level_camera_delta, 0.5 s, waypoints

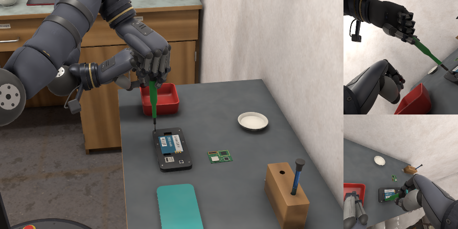R -43 466 822, -1 100 -8, 90 -3 -43, 3, tips 16 34 124, 16 59 125, 6 45 63, -10 43 56, -22 42 50. L -40 527 937, 85 49 19, -51 86 6, 0, tips 21 -44 80, 18 -48 125, 6 -43 74, -10 -40 67, -22 -39 60. Base. Camera 1489, 0 56 83, 100 1 0

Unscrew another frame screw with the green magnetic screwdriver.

R501499500499501501497t500519493i503483493m500500500r500499500l500500500 L500500500t500500499i500500500m500500500r500500500l500500500 B500500500
